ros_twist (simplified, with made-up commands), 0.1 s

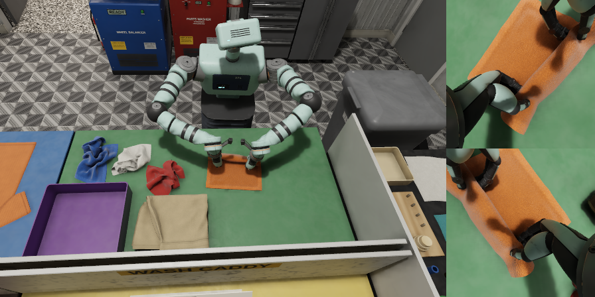R 479 -57 838, -70 4 -71, 71 11 -69, 9, tips 13 28 105, 18 51 105, 4 51 105. L 488 93 837, -70 4 -71, -69 20 69, 8, tips 13 -31 103, 18 -51 104, 3 -52 104. Base. Camera 1213 -97 1953, -58 5 -81, 1 100 5

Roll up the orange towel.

right_twist: {linear: {x: 0.023, y: 0.006, z: -0.010}, angular: {x: -0.05, y: -0.31, z: 0.01}}
right_gripper: {position: 0.009}
right_thumb: {thumb_x: 0.000, thumb_y: -0.021, thumb_z: -0.003}
right_index: {index_x: 0.002, index_y: 0.028, index_z: 0.007}
right_middle: {middle_x: 0.008, middle_y: 0.010, middle_z: 0.021}
left_twist: {linear: {x: 0.015, y: 0.003, z: -0.002}, angular: {x: 0.03, y: -0.28, z: 0.01}}
left_gripper: {position: 0.000}
left_thumb: {thumb_x: -0.005, thumb_y: 0.032, thumb_z: 0.011}
left_index: {index_x: 0.004, index_y: -0.014, index_z: 0.001}
left_middle: {middle_x: 0.000, middle_y: 0.000, middle_z: 0.000}
cmd_vel: {linear: {x: 0.000, y: 0.000}, angular: {z: 0.00}}
